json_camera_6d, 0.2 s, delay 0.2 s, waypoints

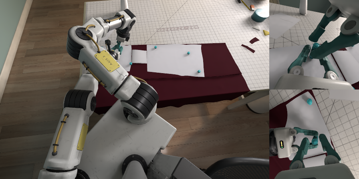R -100 -280 816, -34 35 87, 11 -90 41, 28. L -101 -263 839, 34 -69 64, 94 32 -14, 19. Camera 697, 0 -41 -91
{"right": {"position": [-0.100, -0.280, 0.816], "rotation": [-0.932, -0.240, -0.270, 0.113, -0.904, 0.412], "gripper": 0.028}, "left": {"position": [-0.101, -0.263, 0.839], "rotation": [0.108, -0.649, -0.753, 0.935, 0.323, -0.144], "gripper": 0.019}}

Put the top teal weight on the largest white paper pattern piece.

{"right": {"position": [-0.100, -0.280, 0.816], "rotation": [-0.930, -0.250, -0.268, 0.125, -0.904, 0.410], "gripper": 0.010}, "left": {"position": [-0.101, -0.261, 0.839], "rotation": [0.113, -0.653, -0.749, 0.936, 0.324, -0.141], "gripper": 0.019}}
